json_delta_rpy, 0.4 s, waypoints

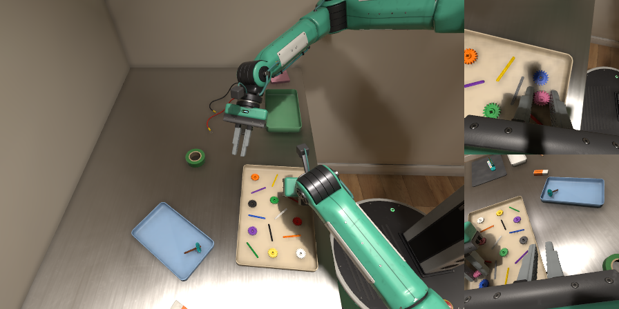R 661 -194 127, 32 69 -65, 91 -42 -1, 13. L 504 -110 21, -8 -47 -88, -98 18 -1, 25. Camera 729 256 713, -6 -60 -80, -99 15 -4

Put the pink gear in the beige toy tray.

{"right": {"position": {"x": 0.0, "y": -0.2, "z": -0.6}, "rotation": {"roll": -0.4, "pitch": 0.2, "yaw": -0.4}, "grip": 0.29}, "left": {"position": {"x": 0.0, "y": -0.5, "z": 0.3}, "rotation": {"roll": 0.0, "pitch": 0.0, "yaw": -0.5}, "grip": 0.32}}
